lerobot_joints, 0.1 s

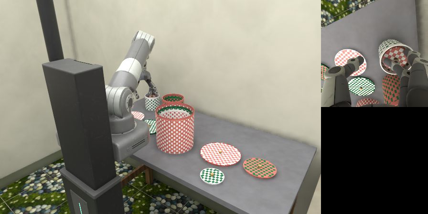R joints -22 61 29 60 -49 78 50, 634 421 113, -2 1 -100, 92 -40 -2, 55, tips 0 -42 175, 30 89 178, 0 36 178, -30 89 178. Torso joints 774. Base. Camera -487 -698 718, 69 60 -41, 64 -77 -3
{"j1.pos": -21.7, "j2.pos": 60.5, "j3.pos": 29.2, "j4.pos": 59.9, "j5.pos": -48.6, "j6.pos": 78.1, "j7.pos": 50.4, "grip.pos": 36, "thumb_x.pos": 0.0, "thumb_y.pos": -42.2, "thumb_z.pos": 175.5, "index_x.pos": 30.3, "index_y.pos": 88.8, "index_z.pos": 178.0, "middle_x.pos": 0.0, "middle_y.pos": 36.3, "middle_z.pos": 177.9, "ring_x.pos": -30.3, "ring_y.pos": 88.6, "ring_z.pos": 178.3, "t1.pos": 773.6, "forward.pos": 0.0, "left.pos": 0.0, "turn_left.pos": 0.0}

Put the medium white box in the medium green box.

{"j1.pos": -21.5, "j2.pos": 60.5, "j3.pos": 29.2, "j4.pos": 60.3, "j5.pos": -48.5, "j6.pos": 77.6, "j7.pos": 50.6, "grip.pos": 37, "thumb_x.pos": 0.0, "thumb_y.pos": -42.4, "thumb_z.pos": 176.4, "index_x.pos": 30.3, "index_y.pos": 88.2, "index_z.pos": 177.6, "middle_x.pos": 0.0, "middle_y.pos": 36.4, "middle_z.pos": 177.8, "ring_x.pos": -30.3, "ring_y.pos": 88.6, "ring_z.pos": 178.3, "t1.pos": 773.6, "forward.pos": 0.0, "left.pos": 0.0, "turn_left.pos": 0.0}
